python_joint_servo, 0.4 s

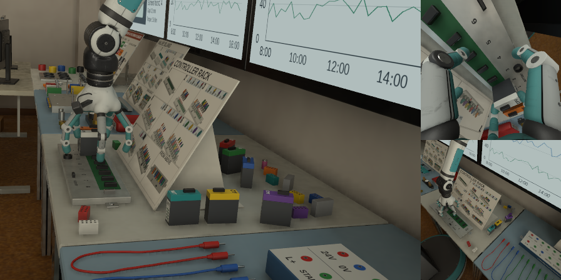R joints 10 81 127 -18 -28 -87, 256 3 840, 0 14 -99, -5 99 14, 128, tips 0 -72 147, 68 -22 147, 34 63 146, -34 64 146, -67 -22 147. Torso joints 983. Base. Camera 124 -1185 1160, 32 92 -24, 95 -31 9
arm.servo_j([0.177, 1.421, 2.210, -0.315, -0.482, -1.518])
arm.gripper.move(0.128)
arm.move_thumb(0.000, -0.072, 0.147)
arm.move_index(0.068, -0.022, 0.147)
arm.move_middle(0.034, 0.063, 0.146)
arm.move_ring(-0.034, 0.064, 0.146)
arm.move_little(-0.067, -0.022, 0.147)
torso.move(0.983)
base.move(0.000, 0.000, 0.000)

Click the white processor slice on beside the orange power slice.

arm.servo_j([0.190, 1.420, 2.210, -0.319, -0.480, -1.526])
arm.gripper.move(0.110)
arm.move_index(0.069, -0.022, 0.147)
arm.move_middle(0.020, 0.044, 0.147)
arm.move_ring(-0.017, 0.043, 0.146)
arm.move_little(-0.068, -0.022, 0.147)
